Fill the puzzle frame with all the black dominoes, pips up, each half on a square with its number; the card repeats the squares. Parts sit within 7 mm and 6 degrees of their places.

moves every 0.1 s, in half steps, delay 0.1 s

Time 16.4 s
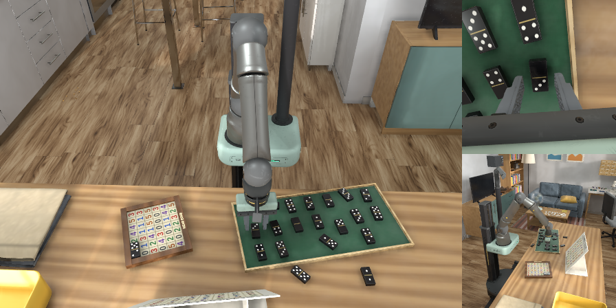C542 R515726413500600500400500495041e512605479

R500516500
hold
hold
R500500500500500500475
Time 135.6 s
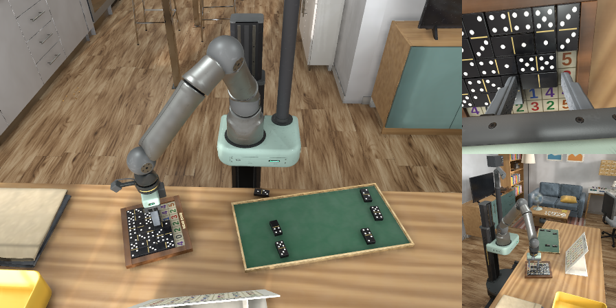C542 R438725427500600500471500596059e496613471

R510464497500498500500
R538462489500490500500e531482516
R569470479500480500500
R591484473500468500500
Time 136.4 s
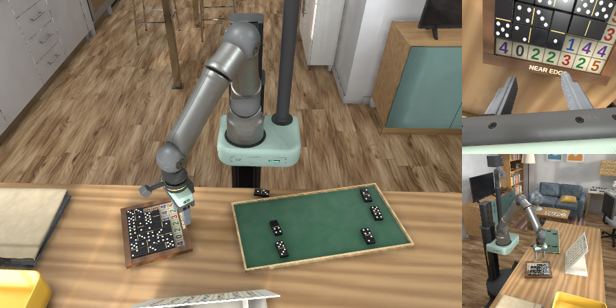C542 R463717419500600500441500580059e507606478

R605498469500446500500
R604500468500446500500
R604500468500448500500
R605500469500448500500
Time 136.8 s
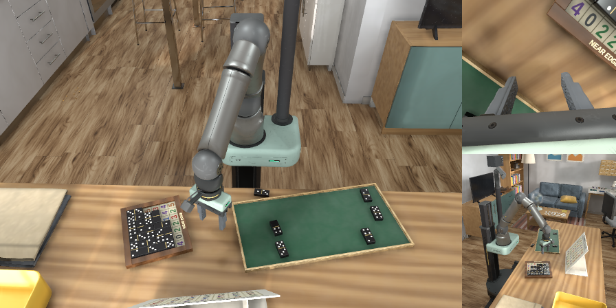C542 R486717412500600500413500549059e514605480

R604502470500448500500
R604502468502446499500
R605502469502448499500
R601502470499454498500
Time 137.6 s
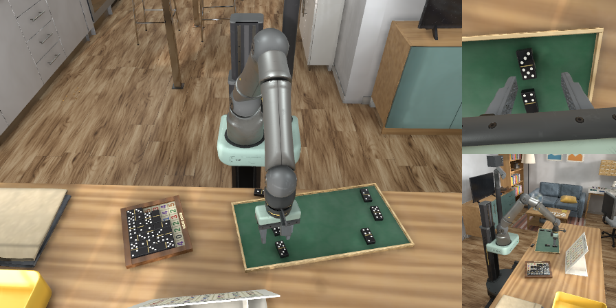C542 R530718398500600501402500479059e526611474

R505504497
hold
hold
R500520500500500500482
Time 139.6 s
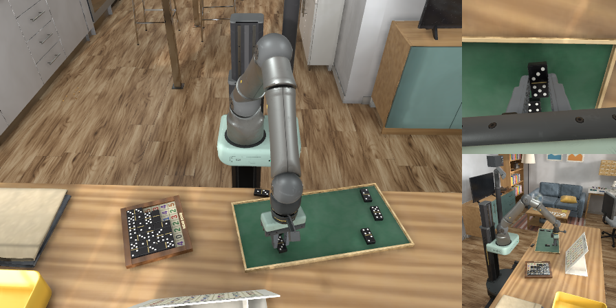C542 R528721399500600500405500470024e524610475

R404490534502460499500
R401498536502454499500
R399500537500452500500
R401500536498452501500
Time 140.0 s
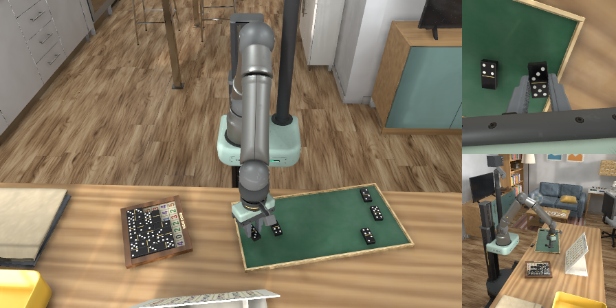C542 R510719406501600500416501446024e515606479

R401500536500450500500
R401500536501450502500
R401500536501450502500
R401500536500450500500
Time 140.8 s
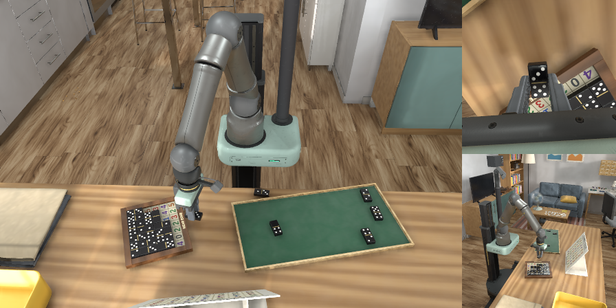C542 R463719424501600500482500402024e492603488

R402500538501452502500
R405504536500456500500
R410508533498462501500
R429514526498470501500
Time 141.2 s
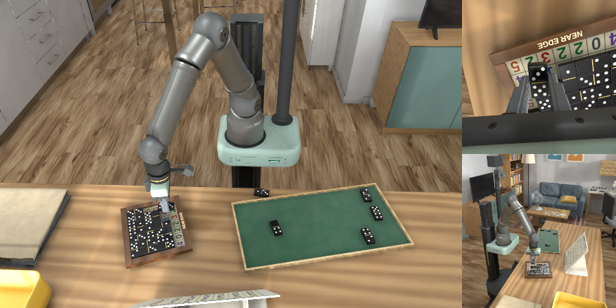C542 R444719431500600500514500401024e484604490

R450516518500482500500
R475510508501492502500
hold
R502500499
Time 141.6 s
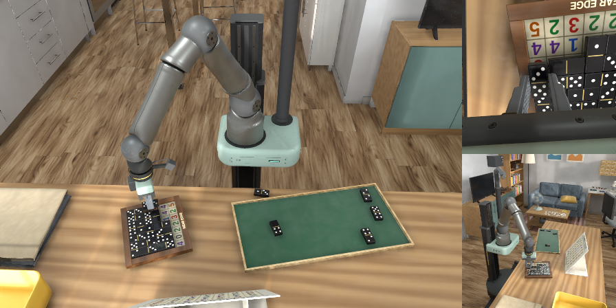C542 R432722436500600500529500404024e478606490

hold
hold
hold
R500510500499500498500
R500516500
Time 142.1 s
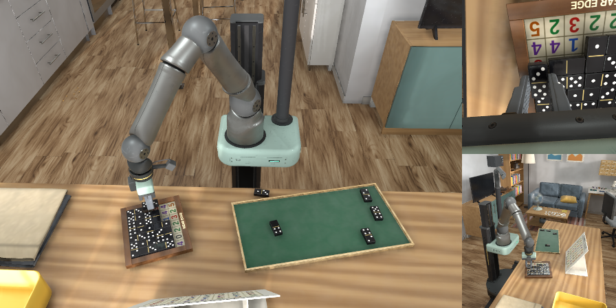C542 R432722436499600500529500404024e478606490

R501514497
R502508496
R498506497
R496504498
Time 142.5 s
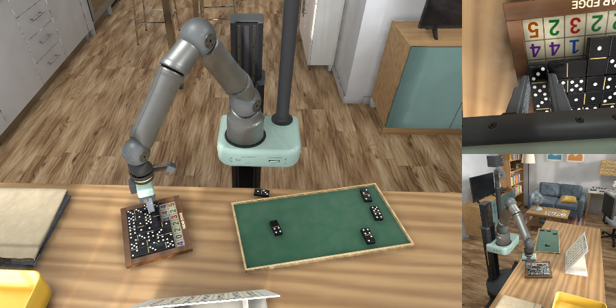C542 R432725435500600500529500404024e476608488

R497502499
hold
hold
R500500500500498500540
R500500500500498500540
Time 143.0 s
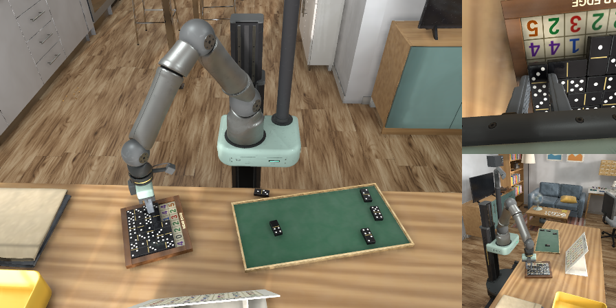C542 R432725435500600500529500404024e476608488

R500500500500500500526
hold
R502490499
R503472498
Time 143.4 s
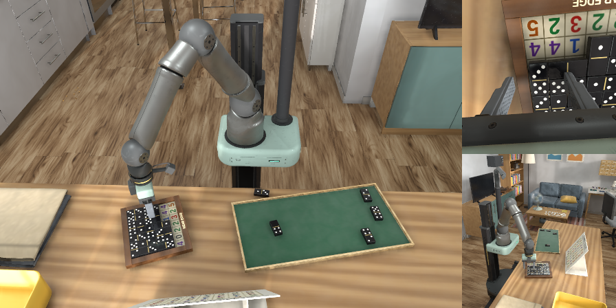C542 R432725435500600500530500404067e476608489

R523462496
R557464489
R584476484
R599488482
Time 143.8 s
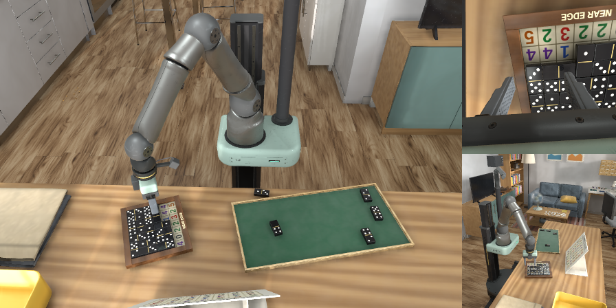C542 R438718434500600500530499405067e481604491

R605496481
R610500481500502500500
R610502481
R607500480
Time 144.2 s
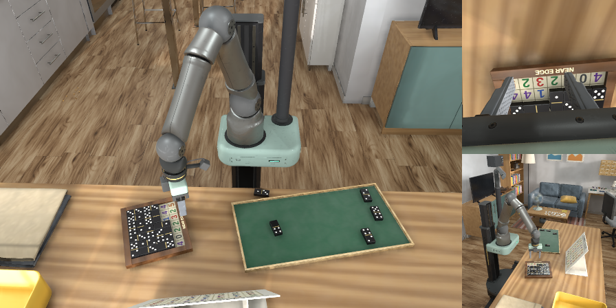C542 R461717429500600500529500404067e491601493

R607500480
R608500482502502499500
R609500479
R607500480
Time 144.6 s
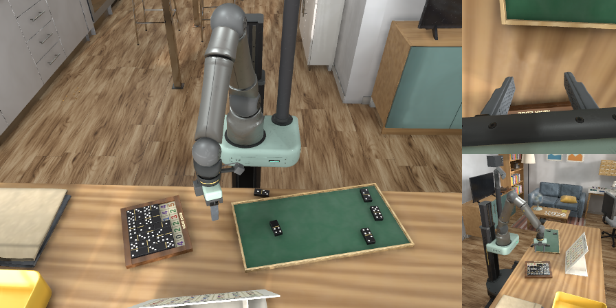C542 R488717424500600500528500404067e501600492

R607500480
R609500479
R605502481500502500500
R602504483
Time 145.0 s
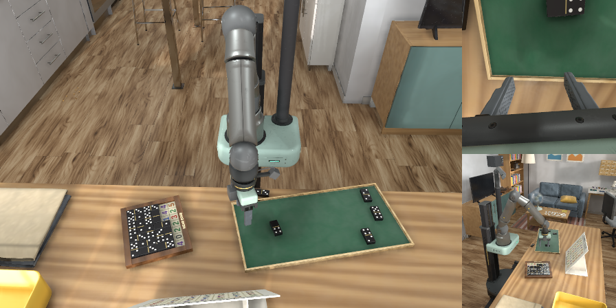C542 R512717419500600500528500404067e508601488

R588508484e536510478
R566516489
R540514492
R517508497
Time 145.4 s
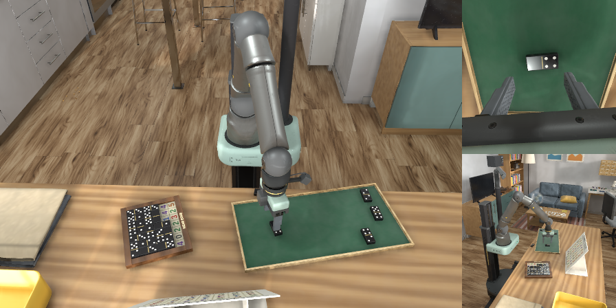C542 R529719417500600500527500404067e513603485

hold
hold
hold
R500520500
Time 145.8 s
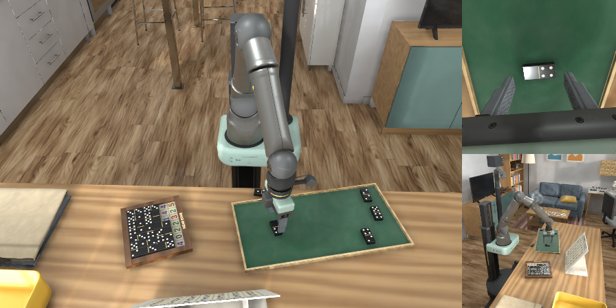C542 R531720416500600500527500404067e514603483

R500538500
R500540500
R500530500
R500516500
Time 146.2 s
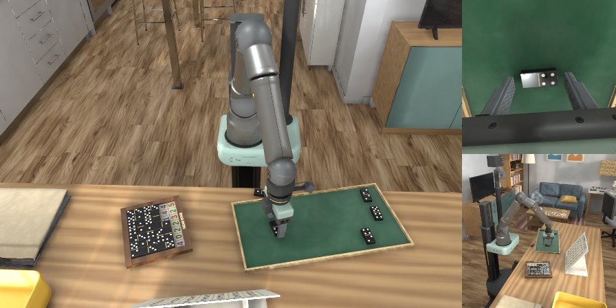C542 R531728416500600500527500404067e514606479

hold
hold
hold
R500500500500500500475
hold
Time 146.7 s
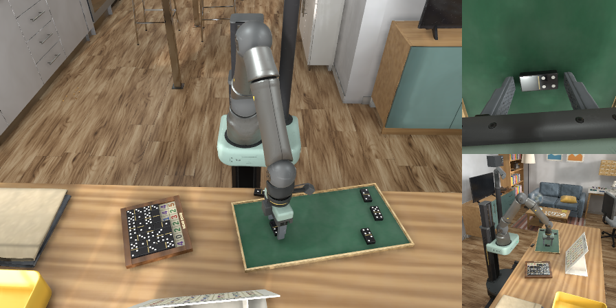C542 R531728416500600500527500404067e514606479

hold
hold
R500496500
R497480499
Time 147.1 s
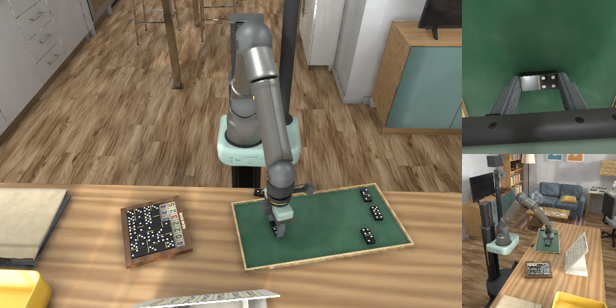C542 R531728416500600500527500404050e514606479

R492464498
R465460496
R434464491
R411476488
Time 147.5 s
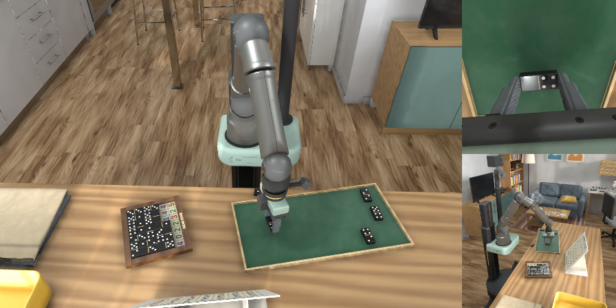C542 R525721415500600500527500404050e513604482

R398490486500498500500
R393498485
R392500483
R393502485
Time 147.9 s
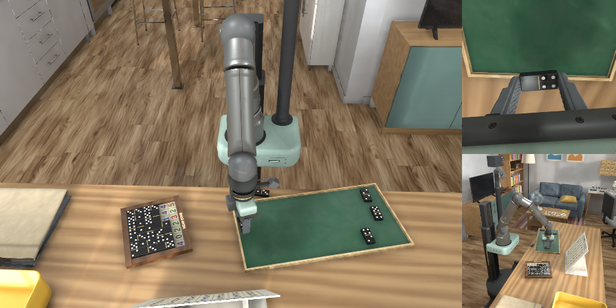C542 R500719412500600500528500404050e502604483

R393500485
R394500487500498500500
R393502485
R397504485
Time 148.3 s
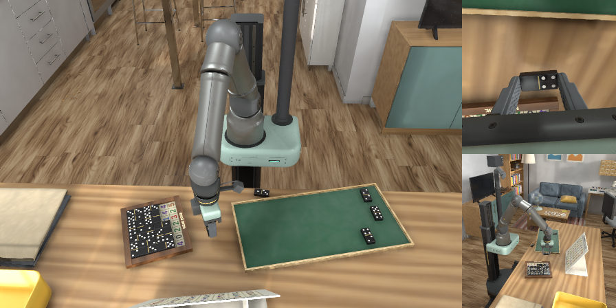C542 R476719409500600500529500404050e492607480

R406506487
R424512490
R446516493
R475510497
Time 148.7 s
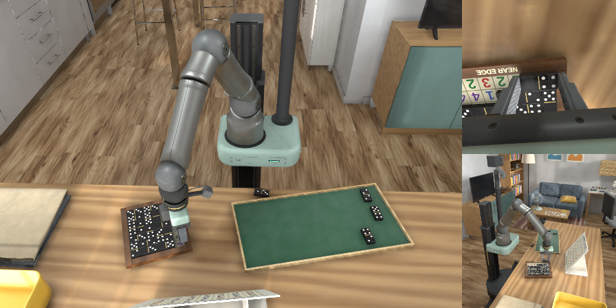C542 R460721407501600500529500404050e485611478

R493504500498498501500
R500500500
hold
hold
hold
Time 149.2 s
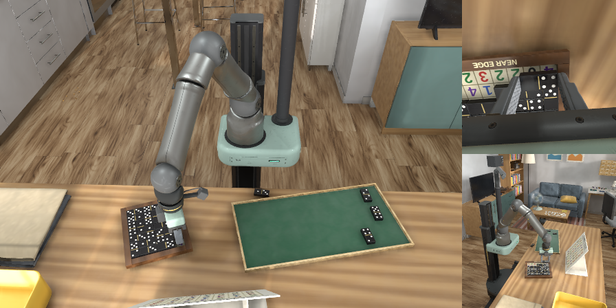C542 R458722407500600500530500404050e484612477

hold
R502500499
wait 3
R500508500
R500518500e504506488
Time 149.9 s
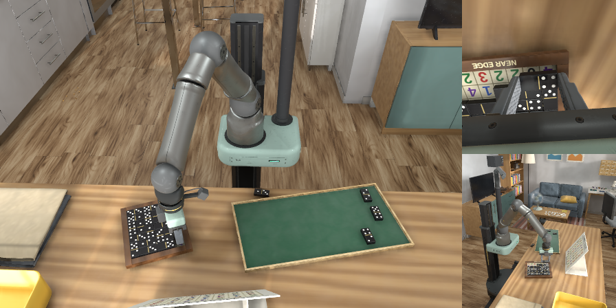C542 R458722406500600500530500404050e484612477

R500516500
R500508500
R497510499
R499514498
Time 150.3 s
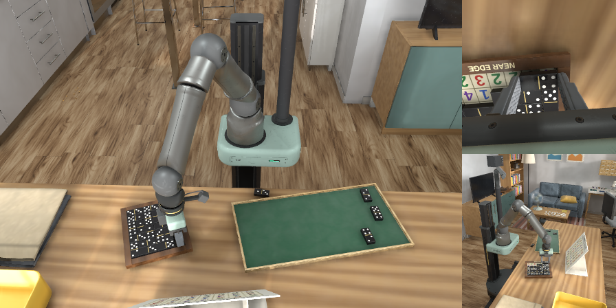C542 R458725406500600500530500404050e484613475

R501510497
R501502497
R501500497
hold
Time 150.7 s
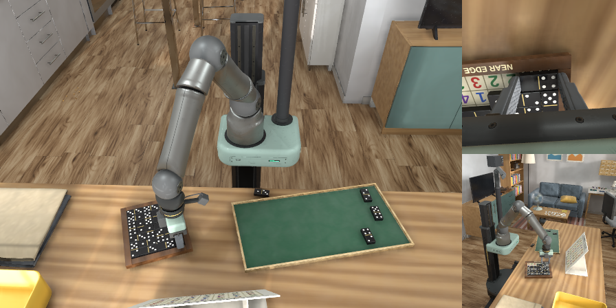C542 R458727406500600500530500404050e484614474

hold
R502500499500500500510
R502500499500500500509
hold
hold
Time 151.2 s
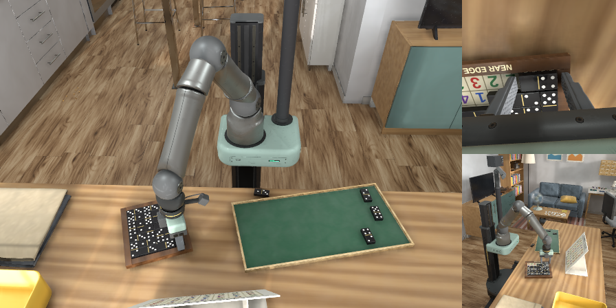C542 R458727406500600500530500404059e484614474

R500490500
R500472500
R517458506500504500500
R549458515500512500500
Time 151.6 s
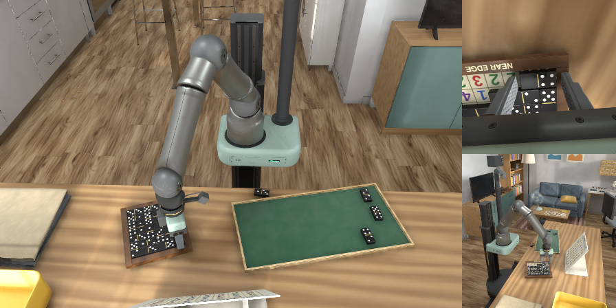C542 R458724406500600500530500404059e484613475

R576468522500520500500
R591484527500526500500
R599494529500532500500
R604498529502536499500
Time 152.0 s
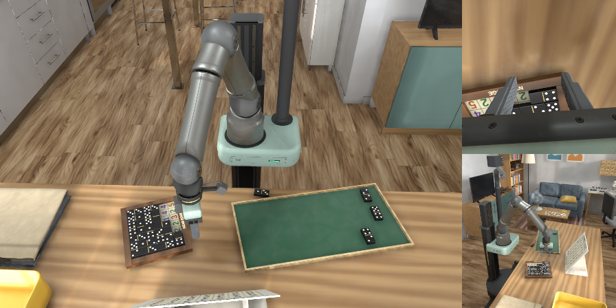C542 R473717410500600499516499401059e493606481

R602500530502538499500
R602500530502538499500
R602500530500538500500
R601500528500538500500
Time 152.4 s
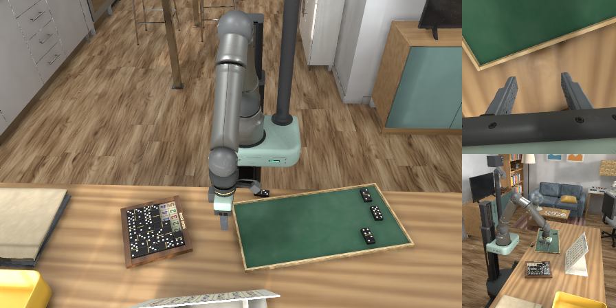C542 R496717416500600500487500401059e504602487

R602500530502538499500
R602500530500538500500
R602500530500538500500
R602500530499538498500
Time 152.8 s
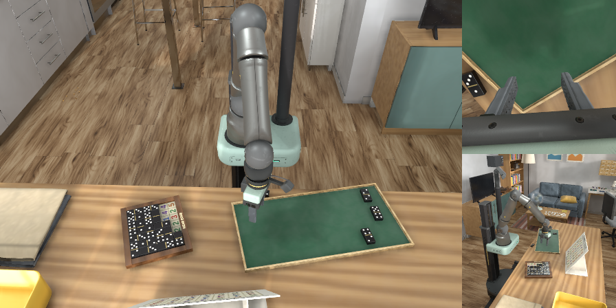C542 R522717424499600500455499410059e515599492

R602502530501538497500
R602500530502538499500
R603500527500538500500
R601500528500538500500
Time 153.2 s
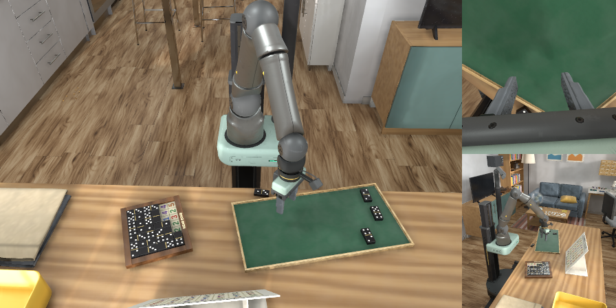C542 R545717430500600500431500427059e523599495

R602500530502538499500
R602500530502538499500
R602500530499538498500
R602500530499538498500
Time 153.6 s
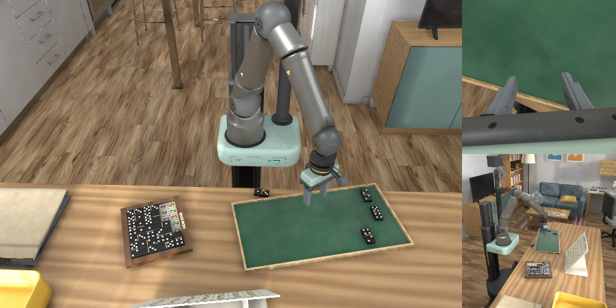C542 R565717436500600500415500447059e529600495

R602500530500538500500
R601500528500538500500
R601502528500536500500
R596504528502532499500e557520505
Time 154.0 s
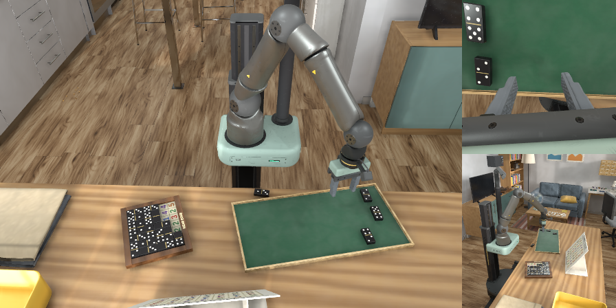C542 R588717442500600500403499474059e540603495

R583510525501526497500
R562516518499518498500
R537514508500510500500
R514506503
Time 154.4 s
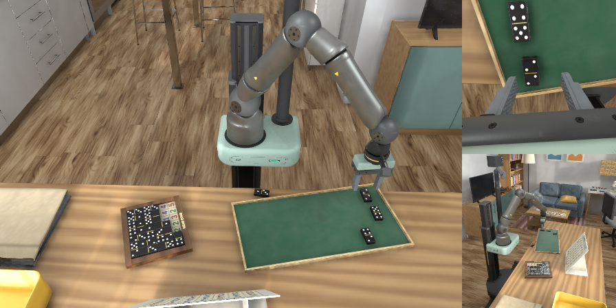C542 R606719447500600500400500494059e551607496

R501500502
hold
hold
R500520500500500500482
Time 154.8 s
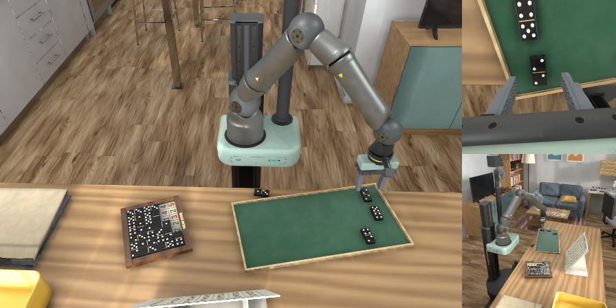C542 R608720448500600500400500496059e552608496

R501540502
R501540502500498500500
R500530500
R499516498
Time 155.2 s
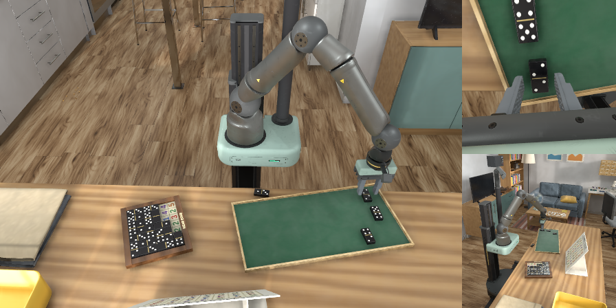C542 R608726448500600500400500495041e555610494

hold
hold
hold
R500500500500500500475
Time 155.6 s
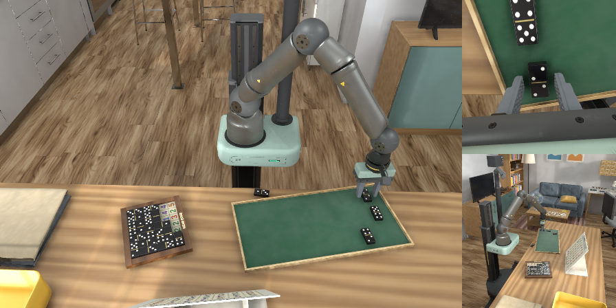C542 R608728448500600500400500495041e555611493

hold
hold
hold
R500498500
R500482500
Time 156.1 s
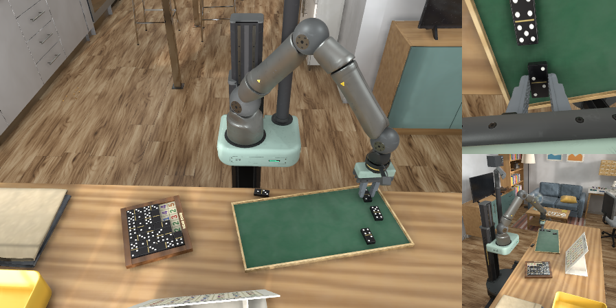C542 R608728448500600500400500495024e555611493

R493462500
R465456493
R435460485500498500500
R413476483500496500500
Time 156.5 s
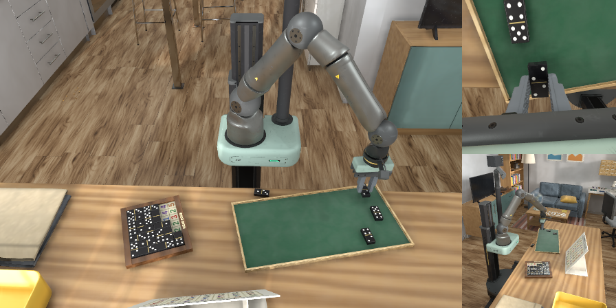C542 R603720447500600500400500495024e551608495

R400490481500496500500
R396498479500496500500
R396500479500496500500
R397500480501494502500
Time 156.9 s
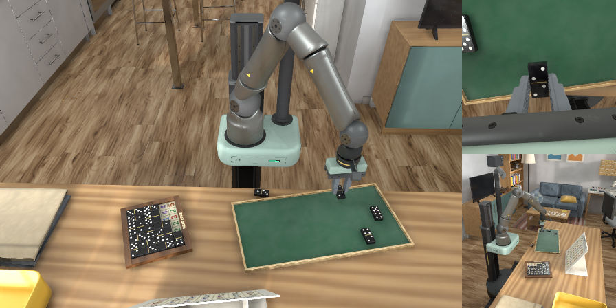C542 R580718443501600500400501491024e539602497

R394500480501494502500
R394500480500496500500
R394500480498496501500
R396500479499494503500
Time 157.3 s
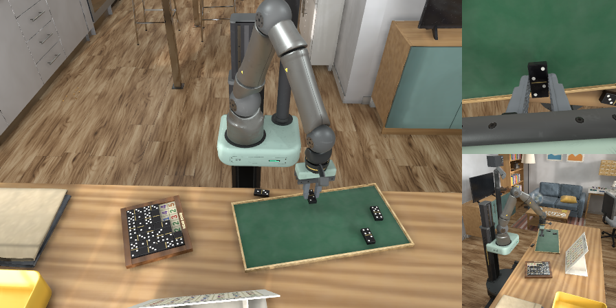C542 R554718438500600500401500487024e527598498

R397500480501494502500
R396500479500496500500
R394500480500496500500
R396500479500494500500
